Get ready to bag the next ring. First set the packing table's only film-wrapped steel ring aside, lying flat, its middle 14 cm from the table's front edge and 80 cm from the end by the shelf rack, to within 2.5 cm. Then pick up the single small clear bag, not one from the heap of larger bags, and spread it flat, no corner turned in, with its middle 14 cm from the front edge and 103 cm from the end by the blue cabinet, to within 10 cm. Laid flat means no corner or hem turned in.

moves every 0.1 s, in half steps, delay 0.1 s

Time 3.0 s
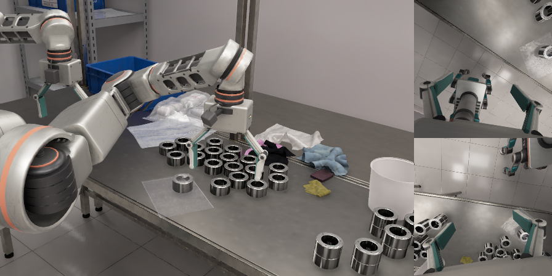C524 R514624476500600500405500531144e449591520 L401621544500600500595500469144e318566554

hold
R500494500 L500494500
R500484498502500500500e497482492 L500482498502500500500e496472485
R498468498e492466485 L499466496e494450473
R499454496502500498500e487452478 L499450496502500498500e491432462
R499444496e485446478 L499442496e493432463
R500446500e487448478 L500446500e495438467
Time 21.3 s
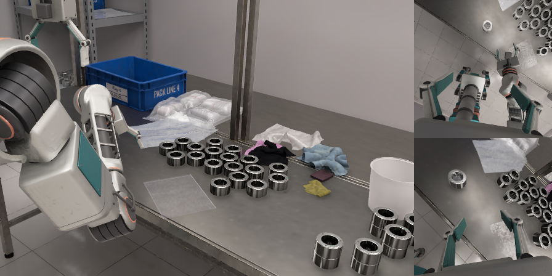C524 R440652558519581555588460527095e452643454 L401579544500600500595500469144e317516537

R563518398495476461500
R563520396497476463500
R561518396497478465500
R563518398497478465500
R563520400497480467500
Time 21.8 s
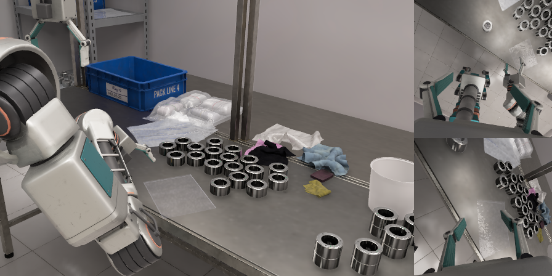C524 R454657534532574559566438543095e469642427 L401579544500600500595500469144e317516537

R562526402498480469500
R560538407498482471500
R555552415498484473500
R546570436499488480500
R536582457500492486500
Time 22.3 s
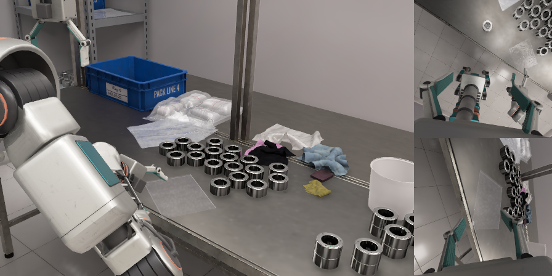C524 R467662514539568563544427552095e480630396 L401579544500600500595500469144e317516537

R523576479
R513558494
R504534501
hold
hold
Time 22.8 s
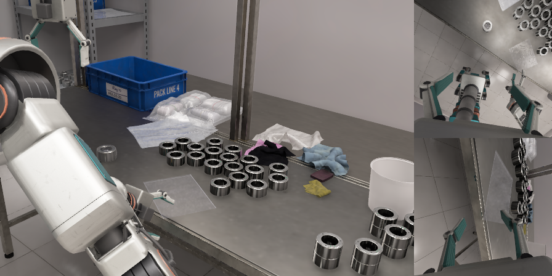C524 R473678507541564565535423554095e479627387 L401579544500600500595500469144e317516537

hold
R507518509
R514534518
R514544518
R507540509
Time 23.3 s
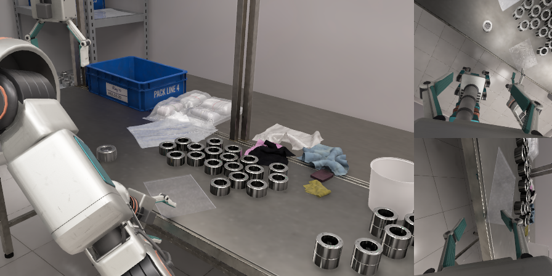C524 R474682508542564564535423554095e478628388 L401579544500600500595500469144e317516537

R495526493
R485512480
R476506468
R473506464
R473506464
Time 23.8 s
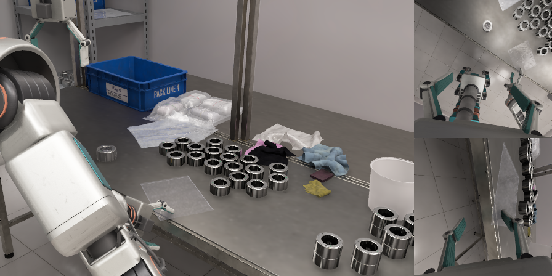C524 R472686506542563565535423553096e475630387 L401579544500600500595500469144e317516537

R475506466
R483506477
hold
hold
hold
R499490496
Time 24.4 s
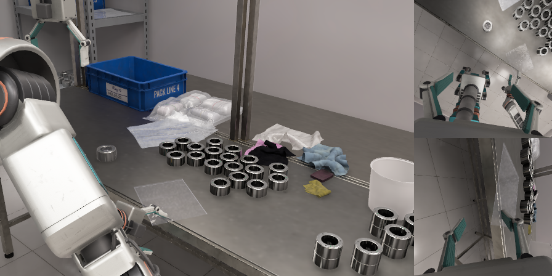C524 R469686502542563565535423553096e473629382 L401579544500600500595500469144e317516537

R502476500498500502465
R515462522
R524454542498500500460
R521448535498500500460
R508446515500500500460
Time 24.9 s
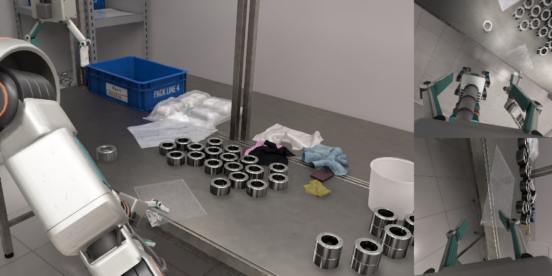C524 R471681505541564565535423554074e477628386 L401579544500600500595500469144e317516537

R495460493500500500472
R490476486500500500461
R490490484
R492496487
hold
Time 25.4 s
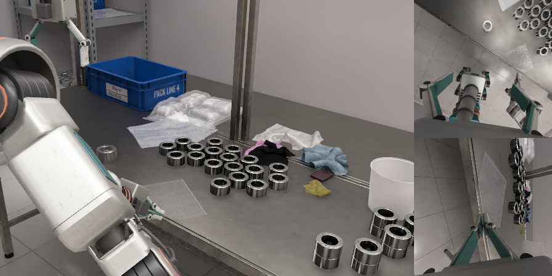C524 R470673505541565564535424554002e480626387 L401579544500600500595500469144e317516537

R497500495
hold
hold
R511484508
R522466515
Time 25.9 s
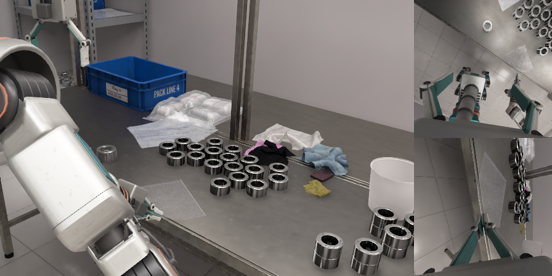C524 R470673504541565564535424554002e480626386 L401579544500600500595500469144e317516537

R535446523
R542436530
R550420535
R557408540
R563402543500504500500
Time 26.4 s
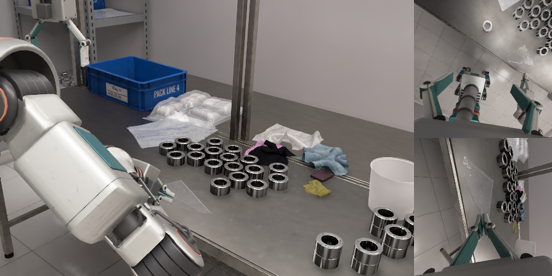C524 R477661509541564564535424554002e488620392 L401579544500600500595500469144e317516537

R565400544500510500500
R563398539500516500500
R561394537500518498500
R560392533500520498500e528476573
R561392529500522500500e515494577
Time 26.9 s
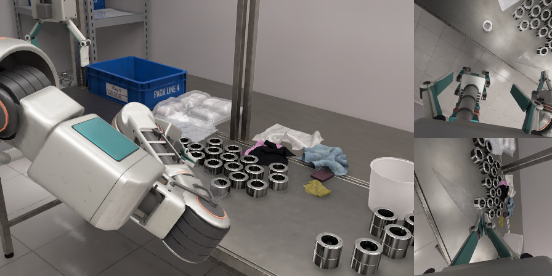C524 R493635519548564560540423551002e499611405 L401579544500600500595500469144e317516537

R567398524500524500500e501510575
R578406517500526500500e494520570
R594424505500526498500e486522555
R606442493500526498500e482528540
R616462480500526498500e472540526
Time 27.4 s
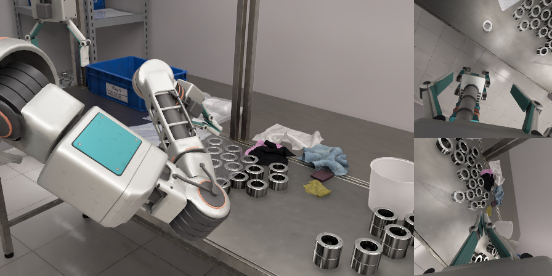C524 R508615523556565551548424543002e499612420 L401579544500600500595500469144e317516537

R621478473500526498500e464550525
R624492467500524498500e456556528
R624500463500522498500e453554532
R625504461500520498500e466536525
R623504461500518498500e474524527
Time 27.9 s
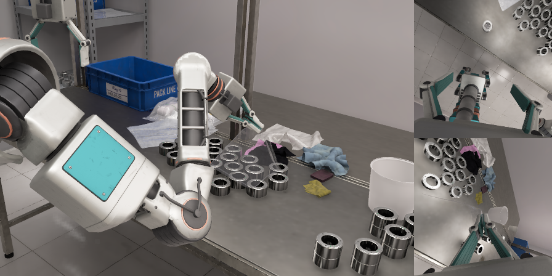C524 R538610517565565540556424533002e491623427 L401579544500600500595500469144e317516537

R621504461e474522529
R609512457e465530535
R556536447e451546507
R496564441499502496500
R450580438
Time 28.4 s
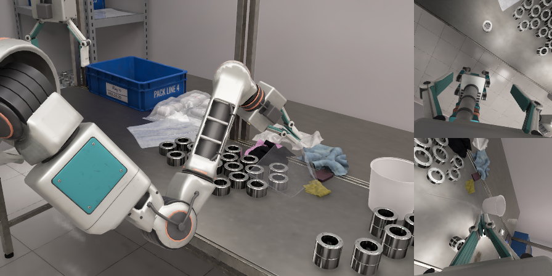C524 R559614506567565536558424529002e484629433 L401579544500600500595500469144e317516537

R433586442
R432592450
R436600454
R441604457
R445608460
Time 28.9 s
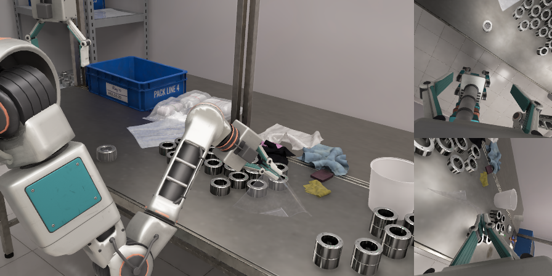C524 R545635494568564535557423529002e464645420 L401579544500600500595500469144e317516537

R447608462
R449608464e381526459
R450602465e388518462
R452592467e410508453
R460574472e434502454
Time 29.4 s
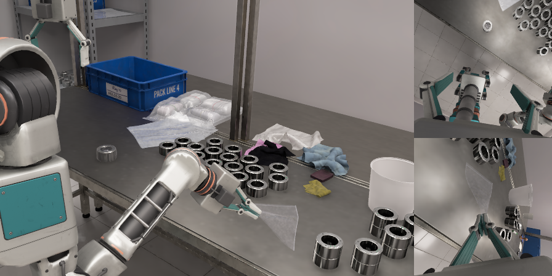C524 R534657487568564535557423529002e437653410 L401579544500600500595500469144e317516537

R469558477e449498464
R474546482e457498478
R480536487e464498485
R485524490e477498491
Re490498497
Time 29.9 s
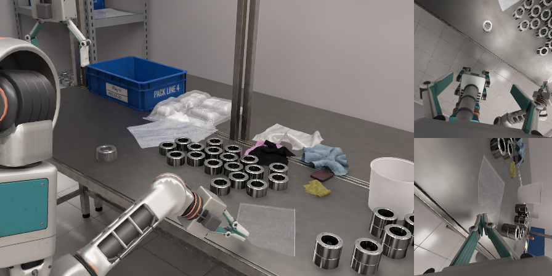C524 R527670482568564535557423529002e424653402 L401579544500600500595500469144e317516537

hold
hold
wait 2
R506490503500500500522
R509480505
R507480505
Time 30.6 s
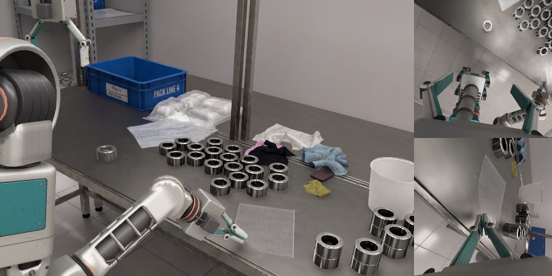C524 R526672481568564535557423529002e423653402 L401579544500600500595500469144e317516537

R502490502
R483494492
R464494481e483492465
R445484472e478486442
R440470469
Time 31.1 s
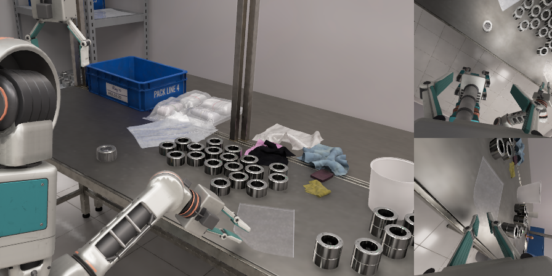C524 R524668480568564535557423529024e424652400 L401579544500600500595500469144e317516537

R462444484
R493426503500500502512
R520412517
R531410523500500500529
R533412523500500500500e600496538
